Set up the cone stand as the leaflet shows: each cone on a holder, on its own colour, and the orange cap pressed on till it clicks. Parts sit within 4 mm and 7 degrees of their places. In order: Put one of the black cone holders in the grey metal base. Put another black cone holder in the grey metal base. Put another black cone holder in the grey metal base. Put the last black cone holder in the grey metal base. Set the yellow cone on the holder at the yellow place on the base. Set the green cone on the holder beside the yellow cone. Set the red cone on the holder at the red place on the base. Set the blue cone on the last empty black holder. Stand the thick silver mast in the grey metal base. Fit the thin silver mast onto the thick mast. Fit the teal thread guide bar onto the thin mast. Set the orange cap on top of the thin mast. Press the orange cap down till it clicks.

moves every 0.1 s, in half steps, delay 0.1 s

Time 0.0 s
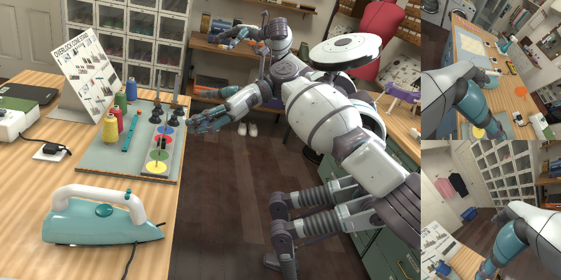C531 R530584617423559474466497594119t521486652i530630654m506630655e622608696 L508589439413542525517478596119t521513652i530370654m506370654e619589360

hold
B500502501
B500507504
B500513507
B500520510
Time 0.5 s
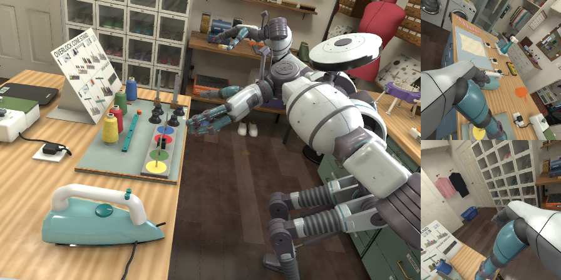C531 R529584615423559474465497594119t521486652i530630654m506630655e621608695 L508589436413542524517479596119t521514652i530370654m506370654e619588359

B500526513
B500530516
B500533518
B500535519
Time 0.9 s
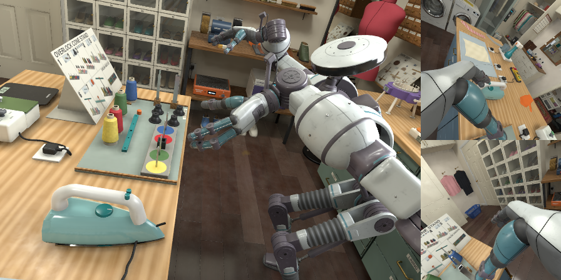C531 R524584597425559471462497592119t521486652i530630654m506630655e614608683 L510589418412542521513478597119t521514652i530370654m506370654e624588347

B500536519
B500535519
B500532517
B500528515
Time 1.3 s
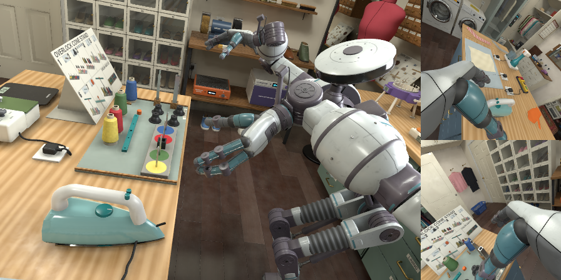C531 R518584574426559467457497590119t521486652i530630654m506630655e603608664 L514590394411542516507478597119t521513652i530370654m506370654e632589330

B500524513
B500518510
B500512506
B500505503
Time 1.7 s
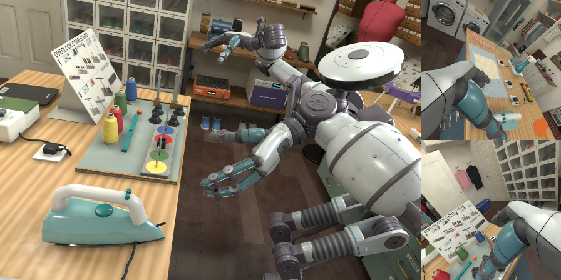C531 R516584559428559464454497589119t521486652i530630654m506630655e596608651 L518590379410542513504478597119t521513652i530370654m506370654e638589318

hold
hold
hold
hold
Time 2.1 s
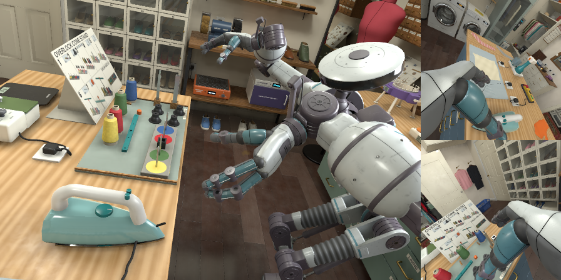C531 R515584559428559464453497588119t521486652i530630654m506630655e595608650 L518589379410542513504478598119t521514652i530370654m506370654e639589316

hold
hold
Ri501500500
Ri502500500m502500500
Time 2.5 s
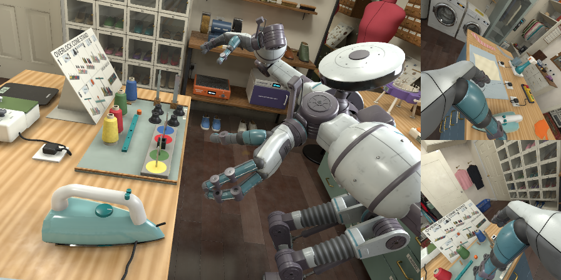C531 R515584558428559464453497588119t521486652i530630654m506630655e595608650 L518589378410542513504478598119t521514652i530370654m506370654e639589316

Ri503500500m503500500
hold
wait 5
R501502498
R499504497499498497500
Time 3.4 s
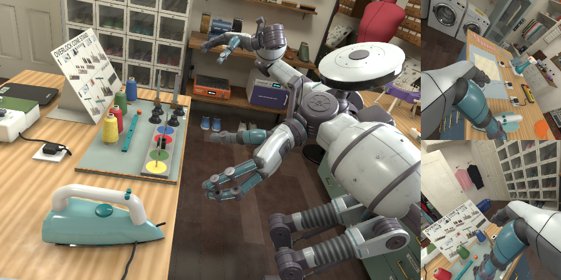C531 R515584558428559464453497588119t521486652i533629654m509630655e595608650 L518589378410542513504478598119t521514652i530370654m506370654e639589316

R499508493496496494500
R500512491494494493500
R499516488492492492500
R499520487491490490500
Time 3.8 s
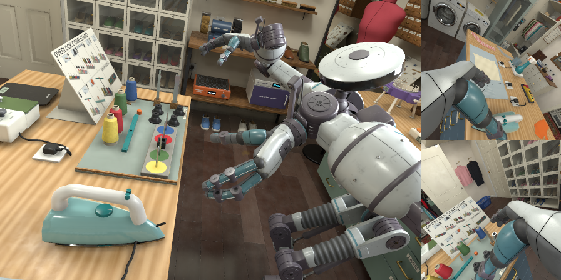C531 R515585557431560461451500587119t521486652i533629654m509630655e595608650 L518589378410542513504478598119t521514652i530370654m506370654e639589316

R501524483490488487500e513502506
R503524479489488486500e513500506
R505524474485486485500e513502506
R508526473482484481500i501500500e515504507
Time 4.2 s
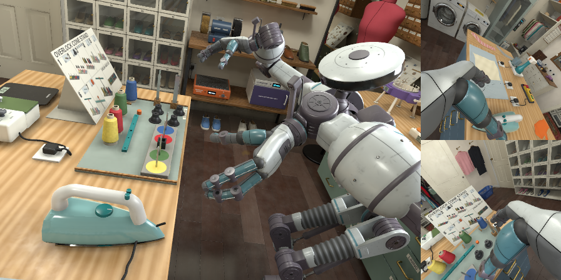C531 R516590553439563451445511583119t521486652i533629654m509630655e598609650 L518589379410542513504478598119t521514652i530370654m506370654e639589316

R510528472479484479500e517502506
R512524468477484479500e516504507
R515520465475484478500e515504507
R518518464471484476500e520504509
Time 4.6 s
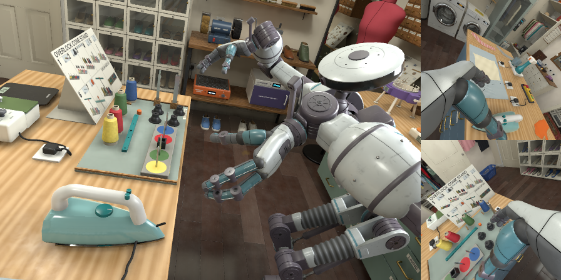C531 R518596546454562436439531573119t521486652i534629654m509630655e600610652 L518589379410542513504478598119t521514652i530370654m506370654e639589316

R521514463468484475500e522504510
R523504462463484475500e523504508
R525496463459484473500e523508508
R526486466458486472500e526502510
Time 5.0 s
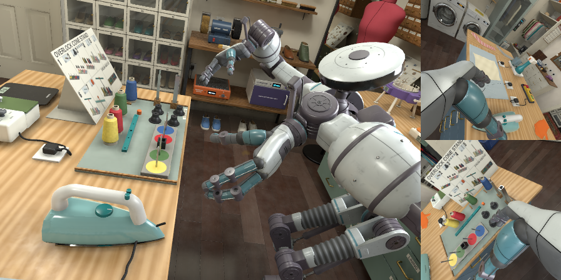C531 R523598537473551418439557556119t521486652i534629654m509630655e604611653 L518590378410542513504478598119t521514652i530370654m506370654e639589316

R525478468454488471500
R522466470449490471500
R517454477448492470500e528504510
R511444485446496469500e529498509
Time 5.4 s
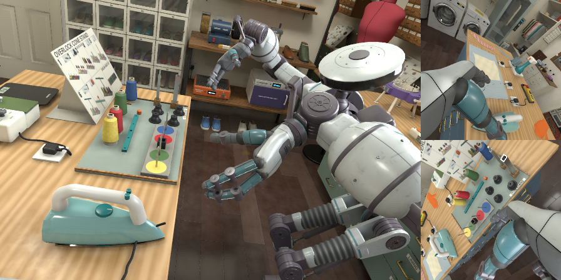C531 R529593529488524404450582527119t521486652i534629654m509630655e609612655 L518589378410542513504478598119t521514652i530370654m506370654e639589316

R506434492442498468500e529502509
R500424496440502467500e524500506
R490416498437504465500e516500503
R481410498434506462500e506500501
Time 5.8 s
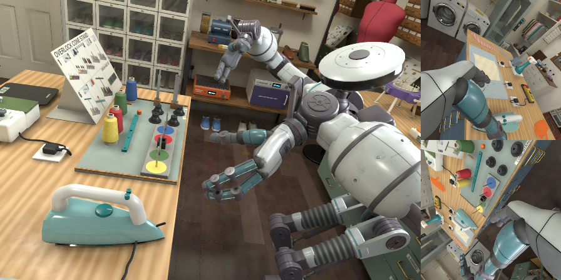C531 R531577526491486401470595489119t521486652i534629654m509630655e614612656 L518589379410542513504478598119t521514652i530370654m506370654e639589316

R471408500432506456500e498498499
R462410507432508450500e494500499
R451414516432508446500e490496498
R441426524433510444500e490496498
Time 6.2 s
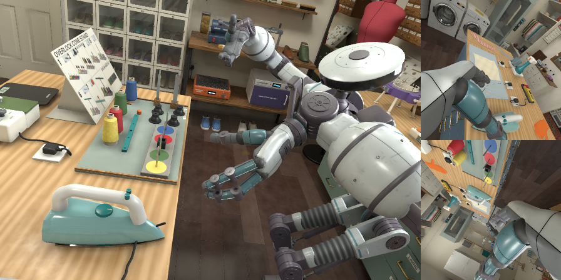C531 R525556527475447419497584446119t521486652i534629654m509630655e614611656 L518589378410542513504478598119t521514652i530370654m506370654e639589316

R430438534434512442500e488500497
R422456542436512438500e488502497
R416472546439512436500e486498496
R413488547442512433500e486494496
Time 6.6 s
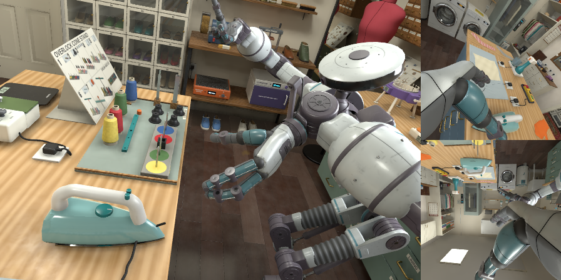C531 R510542535443433452520545413119t521486652i534629654m509630655e611611655 L518589378410542513504478598119t521514652i530370654m506370654e639588316

R414506545445512432500e485496495
R418524542445512432500
R423540540448514431500
R427554540451514428500e490492498
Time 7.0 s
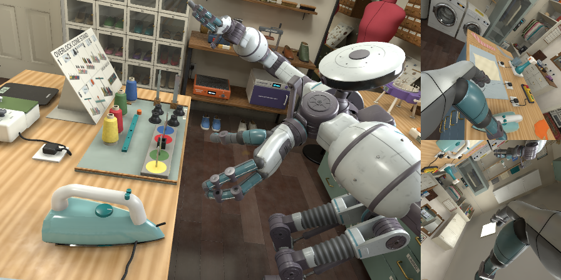C531 R490543546412455483522495403119t521486652i534629654m509630655e608610654 L518589378410542513504478598119t521514652i530370654m506370654e639588316

R440562537455516429500e490492498
R449576532457516430500e490494498
R463576529461518435500
R475578526464518438500
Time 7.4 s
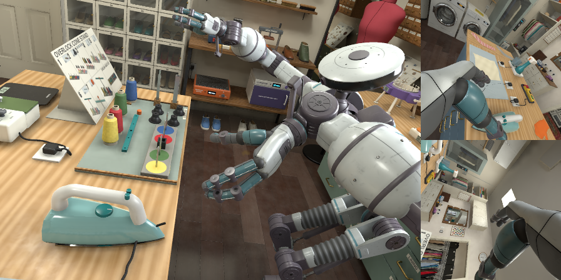C531 R476558555400501501499456410119t521486652i534629654m509630655e606608654 L518589379410542513504478598119t521514652i530370654m506370654e639589316

R488576523469518442500
R496576518472518444500e493490497
R504574515475518447500e495488498
R510570513476518450500e495488498
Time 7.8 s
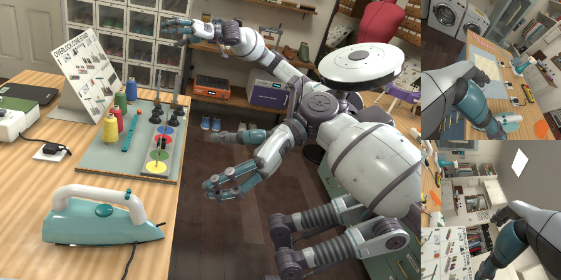C531 R473577561410543508466443425119t521486652i534629654m509630655e604607653 L518589379410542513504478598119t521514652i530370654m506370654e639589316

R515566511479516453500
R518560508482516457500
R524556506485514460500
R524550504488514464500
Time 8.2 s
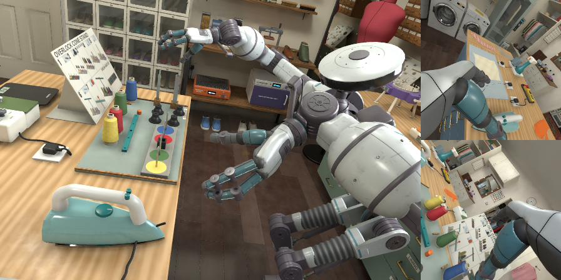C531 R477592563431572508439448440119t521486652i534629654m509630655e603606653 L518589379410542513504478598119t521514652i530370654m506370654e639589316

R525542502491512467500e495488498
R525538502492510470500
R525530502492510474500
R521528503495508478500
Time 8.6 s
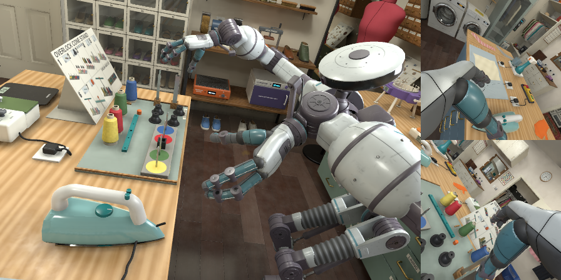C531 R483602564451587507423460450119t521486652i534629654m509630655e603604652 L518589378410542513504478598119t521514652i530370654m506370654e639588316

R517522501497506481500
R514516502498506486500
R511512500498504490500
R506506501499502493500
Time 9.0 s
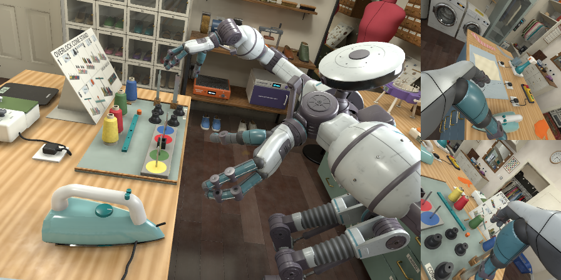C531 R488608564463593506416469455119t521486652i534629654m509630655e602604652 L518589379410542513504478598119t521514652i530370654m506370654e639588316

hold
hold
R500518500503496497500i500497501m500499500
R500538500507492494500t500504501i500493501m500496500
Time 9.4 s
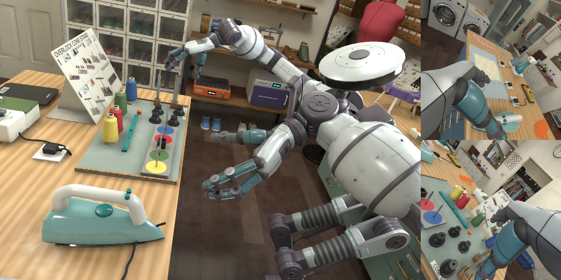C531 R489609564466594505415472456119t521486652i534629654m509630655e602604652 L518589379410542513504478598119t521514652i530370654m506370654e639588316

R498562499512488492500t500507501i500490501m500492500e501506503
R496578498515484491500t500510501i500490500m500490500
R499586497516482489500t500510501i500490500m500490500
R499584497514484489500t500510500i500490500m500490500
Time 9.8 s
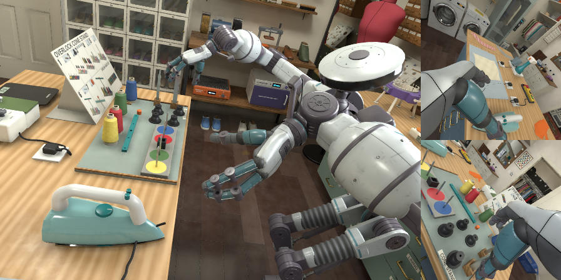C531 R488620564470595510417480447106t522494653i534619655m509622654e601606652 L518590379410542513504478598119t521514652i530370654m506370654e639589316

R498572499513486490500t500511500i500490500m500489500
R498558499512488492500t500510500i500489500m500489500
R499540497510492493500t500510500i500489500m500489500
R499526497504494495500t500510500i500489500m501489500
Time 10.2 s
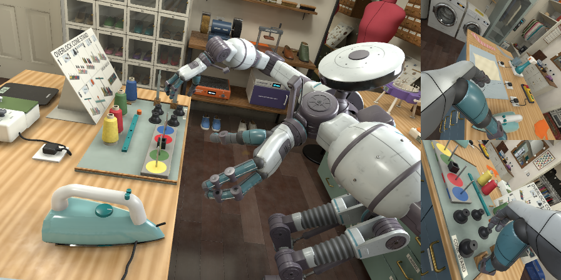C531 R488636564476596517423491437080t522507653i534605655m509609654e599609651 L518589379410542513504478598119t521514652i530370654m506370654e639589316

Rt500510500i500489500m501489500
Rt500509500i500494500m500489500
R502500501t500509500i500494500m500494500
Rt500509500i500496500m500495500
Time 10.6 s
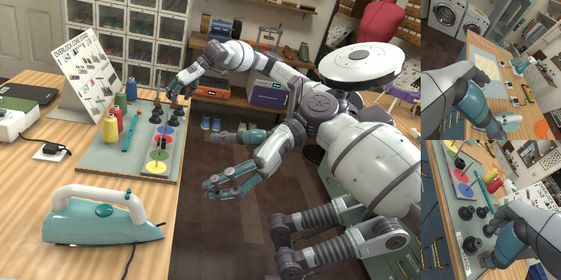C531 R488639564477596518424494435055t522519654i534592655m509595655e598610651 L518589379410542513504478598119t521514652i530370654m506370654e639589316

R500500500t500501499
Rt501513497i499491498m500491498
Rt500501500i500499500m500498500
Rt500503500i500499500m500498500
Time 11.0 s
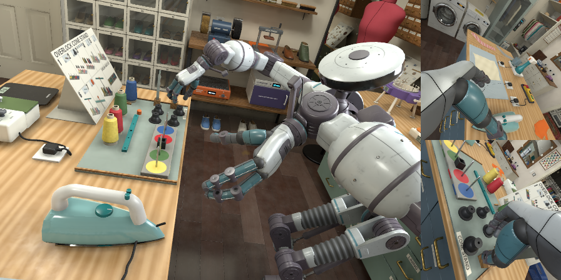C531 R488639564477596518424494435041t522527653i534587654m509589654e598610651 L518589378410542513504478598119t521514652i530370654m506370654e639589316

Rt499497501i500504501m500502501
hold
Ri500502500
hold
R498508499
R499526497502498501500e502500501
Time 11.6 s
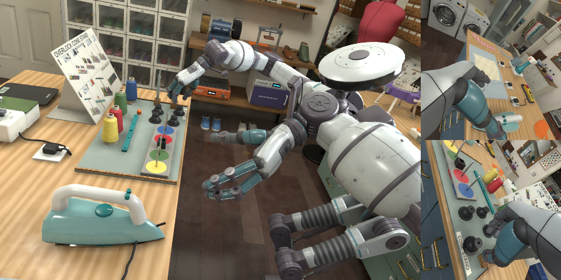C531 R488639564477596518424494435039t521528653i533588655m509588654e598610651 L518589379410542513504478598119t521514652i530370654m506370654e639589316

R501542498t500503500i500496500m500497500e507502503
R501548498t500505500i500495500m500495500
R500542500i500495500m500495500
R500534500t500504500i500495500m500495500
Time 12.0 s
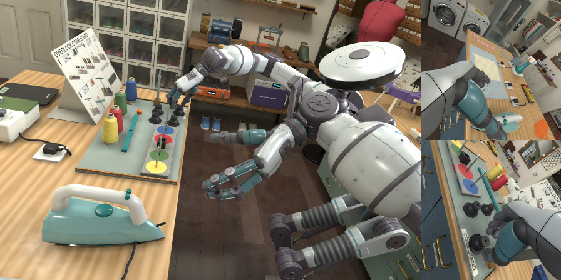C531 R488648563477596519425495435032t522531653i533584655m509584654e599611651 L518589378410542513504478598119t521514652i530370654m506370654e639588316

R500518500t500503500i500495500m500495500
R500508500t500503500i500495500m500495500
Rt500498500i500500499m500495500
Ri500501500m500495500
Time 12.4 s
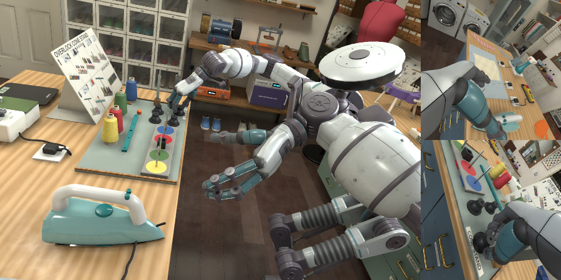C531 R488651563477595519425494435025t521533653i534580655m509578655e599612651 L518589378410542513504478598119t521514652i530370654m506370654e639588316

Rm500495500
Rm500495500
Rt501505499i500498499m500499499
Rt501512498i499494498m499497498
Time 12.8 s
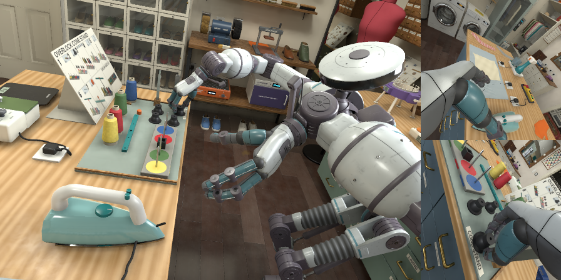C531 R488651564477596519425494435025t521532653i534581655m509572655e599612651 L518589379410542513504478598119t521514652i530370654m506370654e639588316

Rt500503500i500496500m500498500
Rt500502500i500498500m500499500
Rt501507499i499495499m500497499
Rt502515496i499492497m499494497
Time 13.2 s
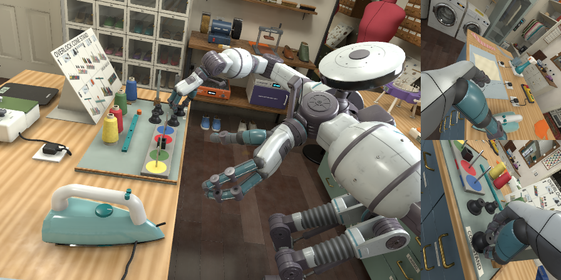C531 R488651563477595519425494435019t521535653i534580655m509570654e599612651 L518589378410542513504478598119t521514652i530370654m506370654e639588316

hold
Rt503514496i499489497m500495498
hold
Rt504511498m500498500
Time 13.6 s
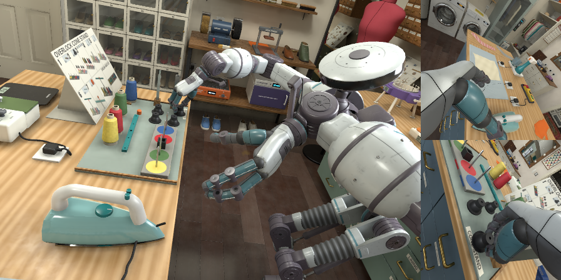C531 R488651564477595519425495435010t520541651i534579654m508564651e599612651 L518589379410542513504478598119t521514652i530370654m506370654e639588316

Ri498488497
R500498500t504511497m500498500
R499482497t504512497i498487497m500498500
R499460493t505513497i498487496m500498500
R495436476
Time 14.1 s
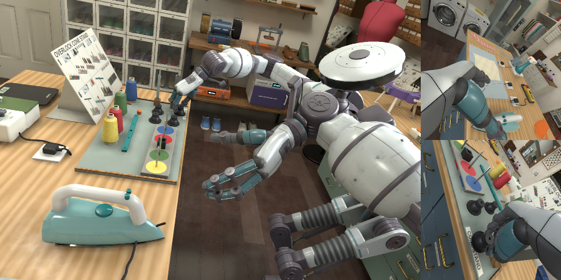C531 R488650563477596519425495435008t520541652i534579655m508561651e599612651 L518589379410542513504478598119t521514652i530370654m506370654e639588316

R491426457i497486496m500498500
R486430433e437474470
R481444415t505514496i497485496e424472459
R481450406e415474449
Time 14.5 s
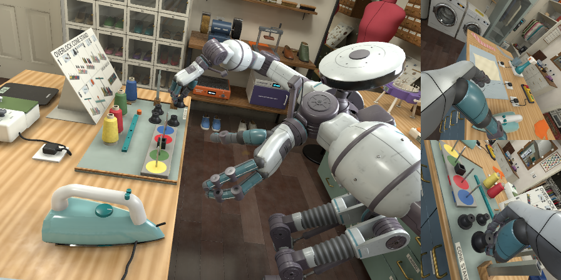C531 R487636555477596518425494435007t520541652i534578655m508559651e590608647 L518589379410542513503478598119t521514652i530370654m506370654e639588316

R481454404e417476445
R481454406e422470443
R481454406t501510497i500495499m500503500
R482456407
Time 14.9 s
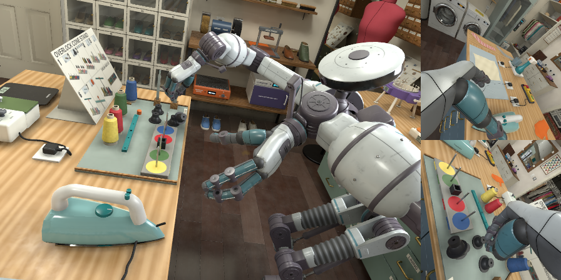C531 R482626535477596519425495435000t524550650i532566652m508560651e573602636 L518589379410542512503478598119t521514652i530370654m506370654e639588316

R485468425500498500500t497493503i502504502m501510503
R492482464t498492503i501505502m501507503
R499494493t499499501i500501500m500502501
Rt499498502i500501501m500502501
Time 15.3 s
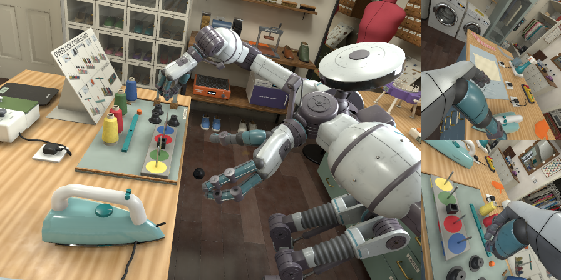C531 R479619520477596519425495434001t522547652i534569654m509568654e561598625 L518590378410543513503478598119t521514652i530370654m506370654e639588316

Rt500502500i500499500m499500500
Rt499498501i500501501m500503501
hold
hold
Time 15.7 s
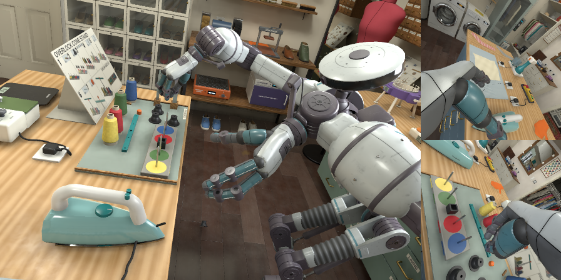C531 R479619521477596518425495434002t522547653i533570654m509569654e561598626 L518589379410542513504478598119t521514652i530370654m506370654e639588316

hold
hold
hold
hold
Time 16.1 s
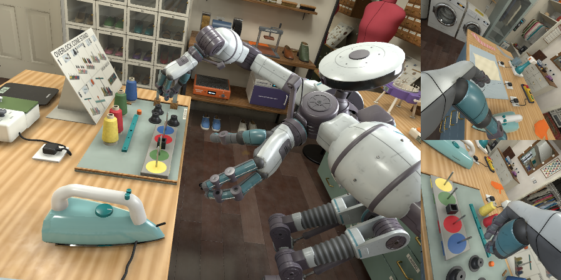C531 R479619521477596518425495434004t521546653i533571655m509571655e561598626 L518589379410542513504478598119t521514652i530370654m506370654e639589316

hold
hold
hold
hold
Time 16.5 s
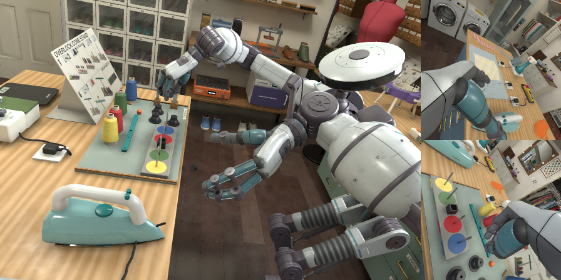C531 R479619521477596518425495434004t521546653i533571655m509571655e561598626 L518589378410542513504478598119t521514652i530370654m506370654e639589316

hold
hold
hold
hold
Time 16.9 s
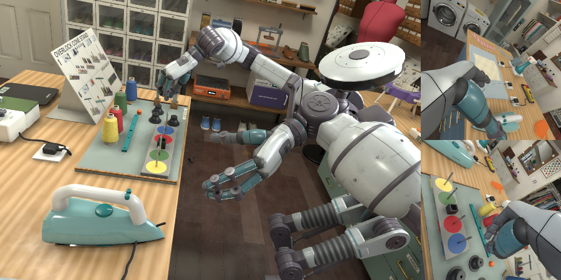C531 R479619521477596518425495434004t521546653i533571655m509571655e561598626 L518589378410542513504478598119t521514652i530370654m506370654e639589316

hold
hold
hold
R517500512500498496500t500499500i500501500m500501500
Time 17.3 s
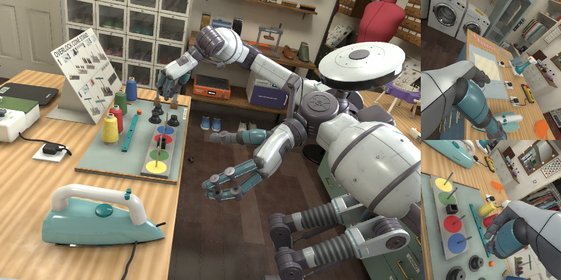C531 R479619521477596518425495434004t521546653i533571655m509571655e561598626 L518589379410542513504478598119t521514652i530370654m506370654e639589316

R534500526501498492500t500495500i500504500m500504500
R557500543500496489500t500492500i500507500m500508500
R572500554500494485500t500490500i500510500m500510500
R581500560499492482500t500489500i500511500m500511500e561500549
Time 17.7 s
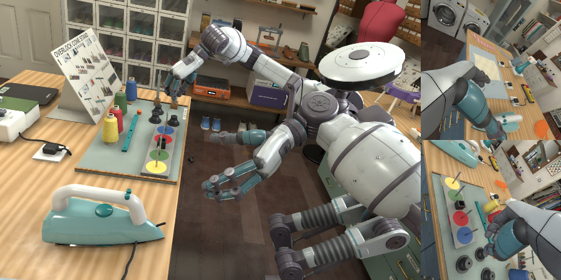C531 R488619527482597518427499432016t521540653i533576655m509576655e566599630 L518590378410542513504478598119t521514652i530370654m506370654e639589316

R582500561500492480500t500489500i500511500m500511500e564498548
R584500562500494480500t500490500i500510500m500509500e567504547
R586502562501494478500e565504542
R585500564501494478500
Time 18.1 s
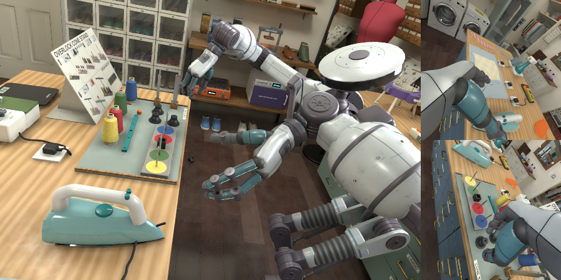C531 R506619539493598517431508428042t521527653i533589655m509589655e580599640 L518589378410542513504478598119t521514652i530370654m506370654e639589316

R584502562500492480500
R582502561500492480500
R579502559502494481500
R568500550501494483500
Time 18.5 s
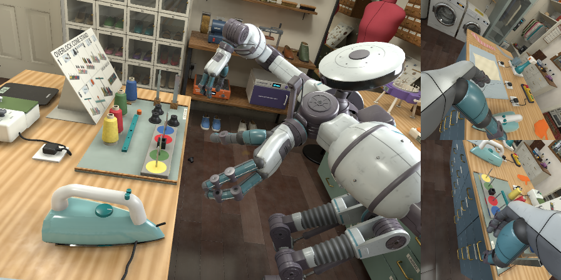C531 R524619552505598517436516425045t521525653i533591655m509590655e595601649 L518589379410542513504478598119t521514652i530370654m506370654e639589316

R556500541500496485500
R540500529501498487500
R524502520501498492500
R511502509
